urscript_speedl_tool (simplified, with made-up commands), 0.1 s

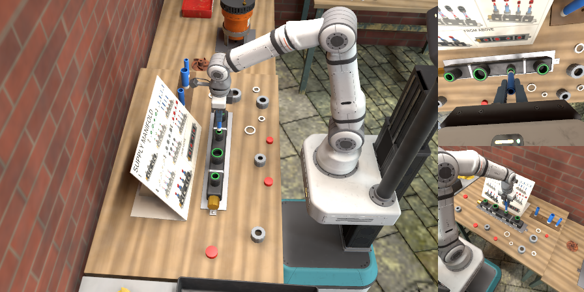R 9 1102 1022, 0 100 0, 7 0 100, 15. Base. Camera 1276, 1 78 63, 100 -1 0

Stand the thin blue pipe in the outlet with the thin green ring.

speedl(in_tool([0.005, 0.001, 0.040, 0.00, 0.00, 0.00]), a=5)
rq_move(233)
set_base([0.000, 0.000, 0.00])
